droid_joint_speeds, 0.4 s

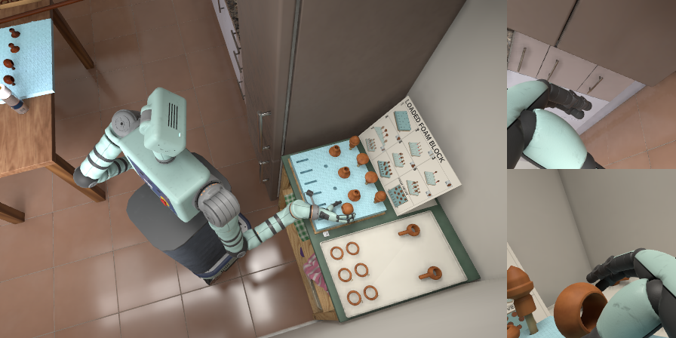R joints -6 11 16 105 -55 -47 155, 424 -527 926, 91 -33 -25, -23 -91 35, 69, tips 13 -1 104, 20 81 105, 6 81 105. L joints -57 17 0 109 6 0 -6, 82 384 692, 17 29 -94, -98 8 -16, 81, tips 13 10 103, 18 -89 104, 3 -90 105. Torso joints 286. Base. Camera -105 -571 2216, 28 31 -91, 70 -71 -3

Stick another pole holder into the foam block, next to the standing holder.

[0.04, -0.03, 0.01, 0.28, 0.34, -0.16, -0.39, 0.16, 0.000, 0.000, 0.000, 0.001, -0.003, 0.000, 0.000, -0.002, 0.000, 0.00, 0.00, 0.00, 0.00, 0.00, 0.00, 0.00, 0.00, 0.000, 0.000, 0.000, 0.000, 0.000, 0.000, 0.000, 0.000, 0.000, 0.000, 0.000, 0.000, 0.000]
